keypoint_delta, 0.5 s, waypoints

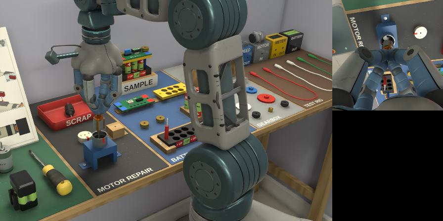R -131 483 858, 0 100 0, 28 0 96, 0, tips 0 -7 158, 8 0 157, 0 9 159, -8 0 158. Base. Camera 639, 2 49 87, 100 -5 0

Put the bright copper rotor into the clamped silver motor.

R501509499499501502499501502t500511494i489501494m501483491r512501493 B500500500
